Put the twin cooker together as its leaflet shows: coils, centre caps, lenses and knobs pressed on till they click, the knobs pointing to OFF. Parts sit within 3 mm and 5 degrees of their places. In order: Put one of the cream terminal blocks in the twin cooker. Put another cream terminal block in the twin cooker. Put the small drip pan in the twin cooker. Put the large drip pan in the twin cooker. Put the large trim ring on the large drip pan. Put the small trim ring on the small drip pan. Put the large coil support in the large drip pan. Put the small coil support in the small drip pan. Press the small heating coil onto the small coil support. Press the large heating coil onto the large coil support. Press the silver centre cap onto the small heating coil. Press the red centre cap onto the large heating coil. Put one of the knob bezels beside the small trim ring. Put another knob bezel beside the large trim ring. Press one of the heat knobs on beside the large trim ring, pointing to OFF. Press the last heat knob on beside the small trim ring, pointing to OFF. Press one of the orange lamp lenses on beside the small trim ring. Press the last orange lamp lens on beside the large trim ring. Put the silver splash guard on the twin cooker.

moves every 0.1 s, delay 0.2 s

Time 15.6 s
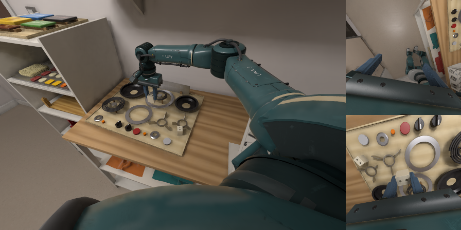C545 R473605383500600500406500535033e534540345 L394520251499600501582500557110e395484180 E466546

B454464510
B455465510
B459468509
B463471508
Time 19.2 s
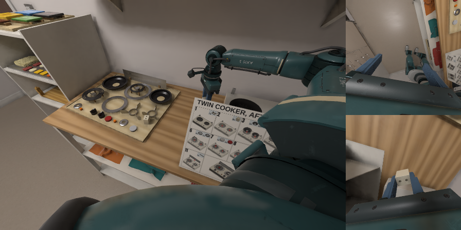C545 R542605375500600500494500600033e596539324 L394520251499600501582500557110e398484178 E466546

R531500496500519499500
R531500496500518500500
R532500497500519500500
R531500497500519500500
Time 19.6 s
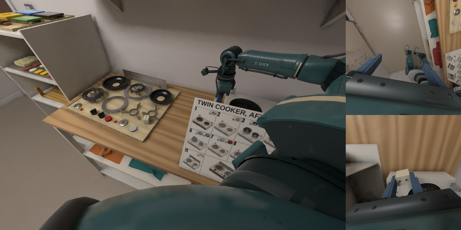C545 R557605373500600500525500597033e603539316 L394520251499600501582500557110e398484178 E466546

R532500497500519500500
R531499496500519500500
R532499496500519500500
R532500497500519500500e509502484
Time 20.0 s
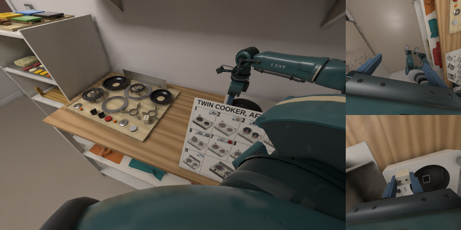C545 R571605372500600500552500585033e608539309 L394520251499600501582500557110e398484178 E466546

R532500497500519500500e508503485 Le501501501
R531500497499518500500e506501486
R532500497500518500500e506500487
R532500496500519500500e505501486
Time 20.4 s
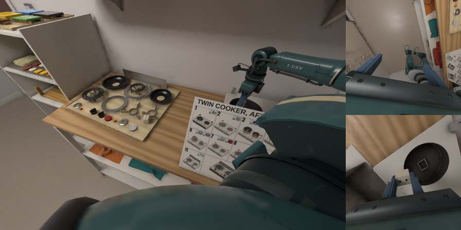C545 R583605370500600500572500570033e612539302 L394519251499600501582500557110e398484178 E466546

R533500496500520500500e506501487
R533500496500519500500e505501489
R534500496500518499500
R534499496500519499500
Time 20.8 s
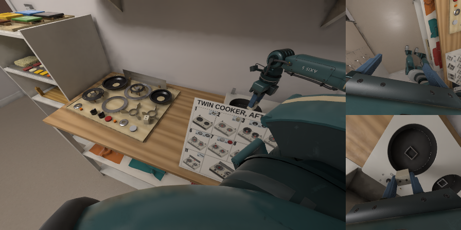C545 R597605369500600500589500546033e614539297 L394520251499600501582500557110e398484178 E466546

R535500497500519500500
R536500497500519500500
R537500496500519500500
R538500496500518500500
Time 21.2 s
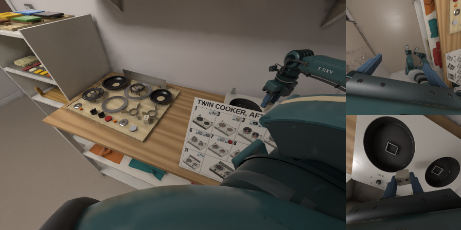C545 R614605367500600500599500516033e616539293 L394520251499600501582500557110e398484178 E466546

R540500496500518500500e500502498
R541500495500519499500e500503501
R543500495500519499500e499502504
R544503495500519500500e497502508
